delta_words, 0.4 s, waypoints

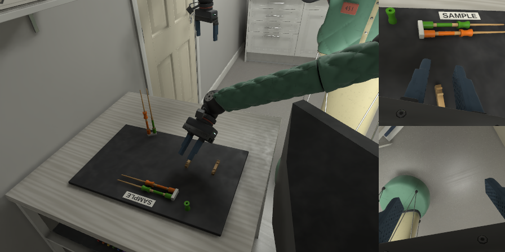R 60 393 1260, 0 100 0, -65 0 76, 110. L -48 590 628, -54 59 -60, -75 0 66, 31. Base. Camera 1492, -4 60 80, 100 6 0

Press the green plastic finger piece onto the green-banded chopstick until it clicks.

R right 0 L right 28 down 6 near 124 tipaway 3 ccw 8 tipright 3 B500500500
